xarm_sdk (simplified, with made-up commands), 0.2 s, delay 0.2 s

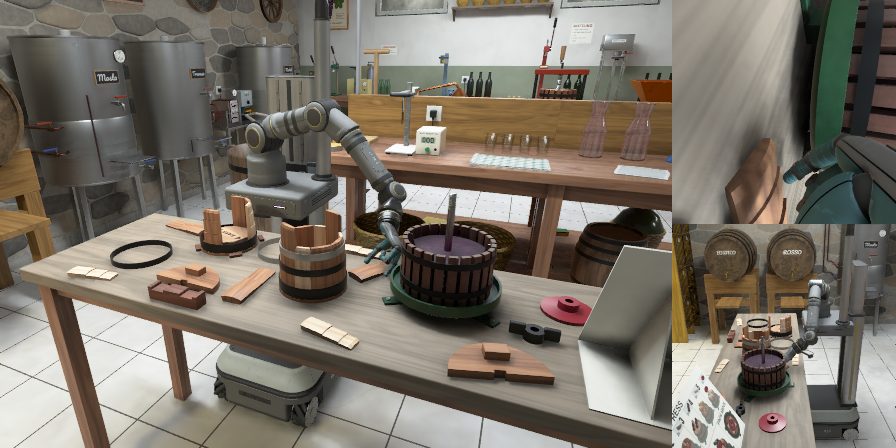R 329 488 16, 57 -41 -71, 58 81 -1, 48, tips 12 -2 104, 13 81 106, 5 36 62. Base. Camera 1281 778 514, -86 -37 -36, -39 92 0
arm.set_servo_cartesian([328.5, 487.6, 15.8, -179.5, 44.7, 144.7])
arm.set_gripper_position(503)
arm.move_thumb(12.5, -1.8, 104.4)
arm.move_index(12.6, 80.8, 105.6)
arm.move_middle(5.5, 36.1, 61.8)
base.move(0.0, 0.0, 0.0)

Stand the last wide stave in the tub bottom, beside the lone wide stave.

arm.set_servo_cartesian([318.8, 492.6, 12.7, -179.9, 41.2, 148.4])
arm.set_gripper_position(508)
arm.move_thumb(12.4, -1.8, 104.4)
arm.move_index(12.7, 81.6, 105.5)
arm.move_middle(5.5, 36.2, 61.9)
